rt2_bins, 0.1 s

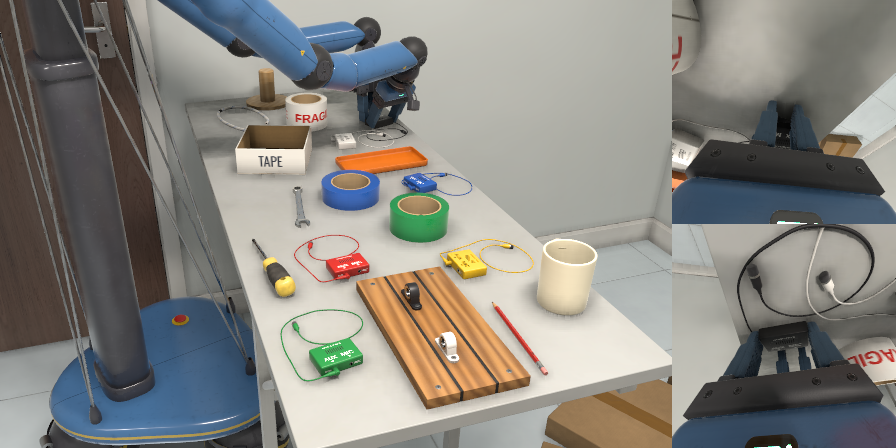R 653 -24 21, -2 47 -88, -100 -5 0, 64. L 645 30 14, 1 -5 -100, 100 5 0, 22. Base. Camera -376 -1390 625, 48 74 -48, 84 -55 -1

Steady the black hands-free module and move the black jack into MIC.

0 128 128 128 128 128 128 108 128 128 128 128 128 128 129 128 128 128
